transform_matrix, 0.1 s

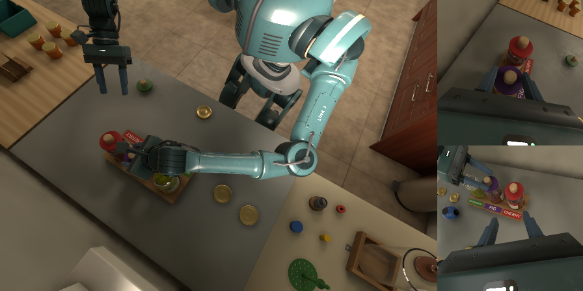R 550 -161 1084, 47 47 -75, 71 -70 0, 52. L 630 11 1013, 33 -69 -64, -90 -43 0, 52. Base. Camera 594 319 1571, -29 -26 -92, -73 68 4
right matrix: 0.521 0.713 0.469 0.550 0.534 -0.701 0.473 -0.161 0.666 0.004 -0.746 1.084; gripper: 0.052
left matrix: 0.275 -0.904 0.327 0.630 -0.582 -0.428 -0.691 0.011 0.765 0.000 -0.644 1.013; gripper: 0.052
base: 0.000 0.000 0.000

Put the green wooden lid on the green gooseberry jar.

right matrix: 0.519 0.713 0.471 0.549 0.535 -0.701 0.472 -0.161 0.666 0.007 -0.746 1.083
left matrix: 0.275 -0.904 0.327 0.630 -0.582 -0.428 -0.692 0.012 0.765 0.000 -0.644 1.014
